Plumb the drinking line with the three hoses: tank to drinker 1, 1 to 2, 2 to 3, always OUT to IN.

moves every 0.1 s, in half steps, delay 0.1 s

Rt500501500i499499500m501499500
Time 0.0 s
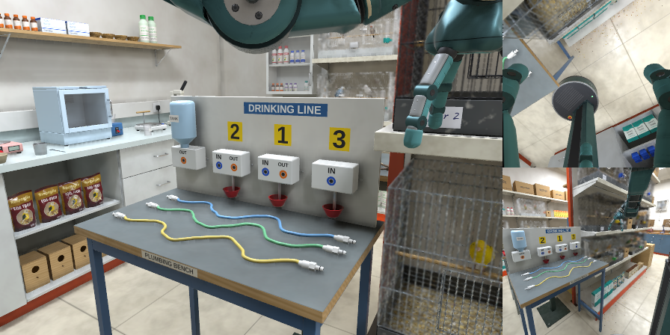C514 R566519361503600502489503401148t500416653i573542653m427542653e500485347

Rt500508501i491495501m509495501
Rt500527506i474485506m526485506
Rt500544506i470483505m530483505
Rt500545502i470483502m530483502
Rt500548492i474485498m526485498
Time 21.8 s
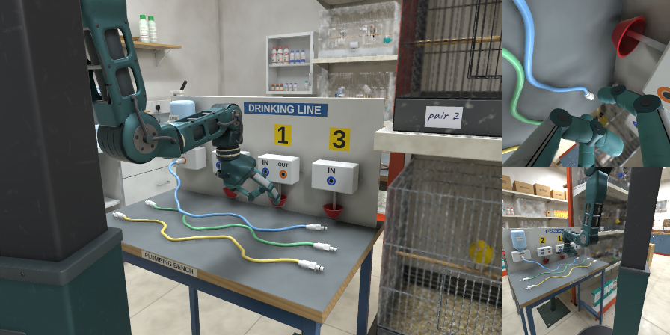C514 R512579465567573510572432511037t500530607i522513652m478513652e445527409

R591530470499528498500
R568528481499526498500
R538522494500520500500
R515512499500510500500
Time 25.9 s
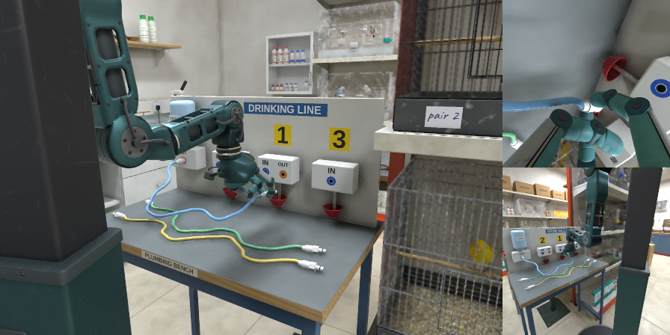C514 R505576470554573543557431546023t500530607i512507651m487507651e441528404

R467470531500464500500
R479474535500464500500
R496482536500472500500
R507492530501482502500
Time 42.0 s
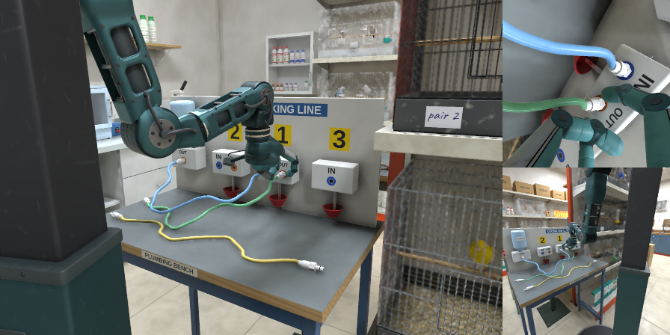C514 R516566476537572558539431561043t500530607i526515650m474515650e453525412

hold
Rm502499501
hold
hold
R484484491500492500500
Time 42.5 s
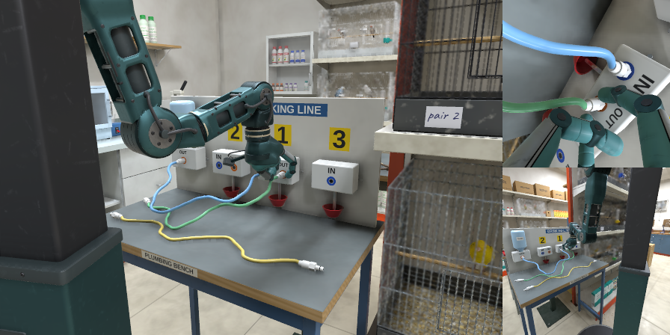C514 R516566477537572558539431561037t500530607i522513652m478513652e453525412

R461468482501482497500
R435466490503476497500
R413474507503472497500
R403486521503470497500
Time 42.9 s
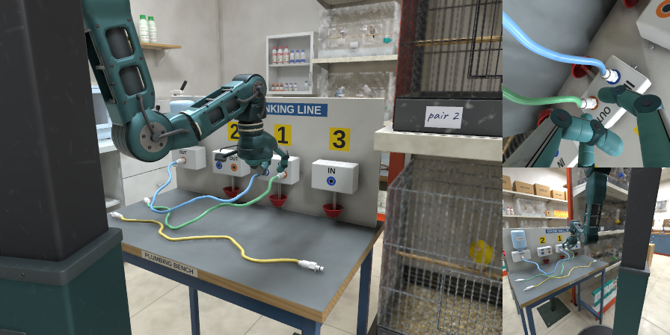C514 R508561475532572562531430564037t500530607i522513652m478513653e448527408

R402498530501470497500
R404504534502472499500
R404506535500474500500
R404506535500474500500
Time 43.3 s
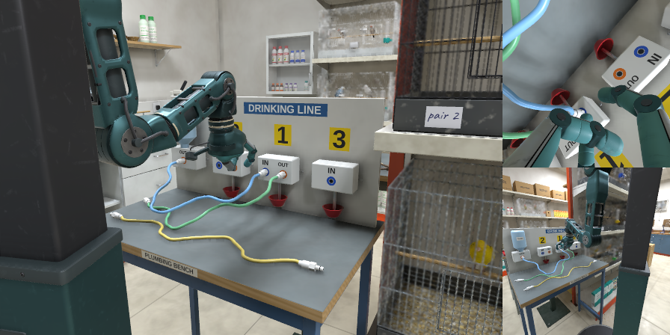C514 R486560481519570569515429569037t500530607i522513652m478513653e440528404

R404506535499474503500
R404504534499476503500
R404502535498476501500
R404500534500474500500
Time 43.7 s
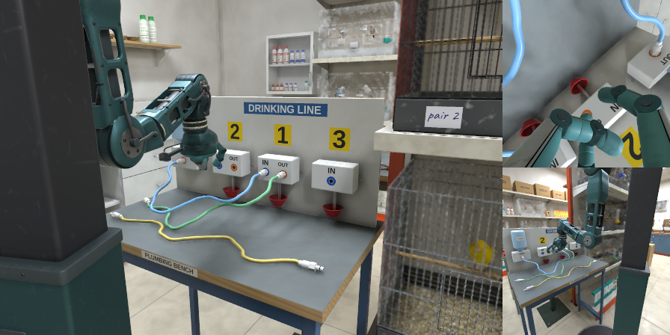C514 R465561488506571570503429571037t500530607i522513652m478513653e438528403

R406498533501474502500
R406498535499474503500
R407502537498474501500
R408514540498474501500
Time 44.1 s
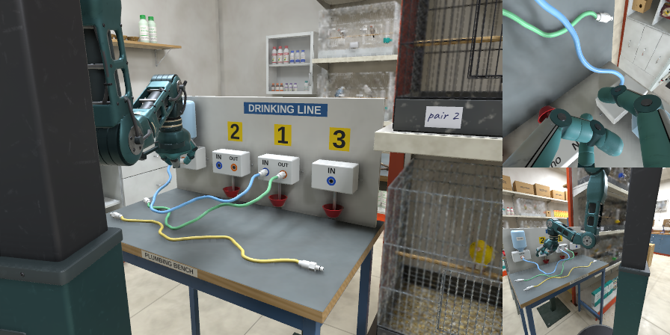C514 R444561496492571570489430571037t500530607i522513652m478513653e437528406

R415526546498472501500
R426544549498472501500
R441562547499472503500
R458578541499474503500
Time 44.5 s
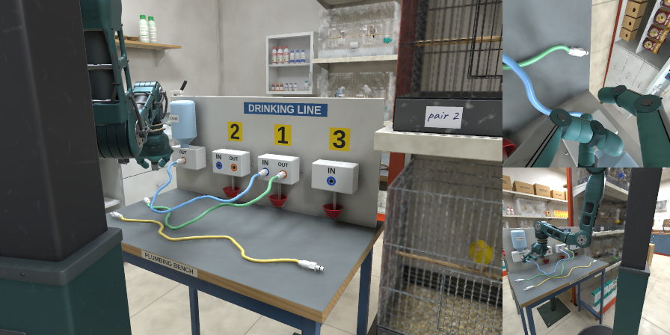C514 R425567505479573565475431568037t500530607i522513652m478513653e435527415

R473586531498476501500
R487576517498482501500
R496556508498488501500
R501530502
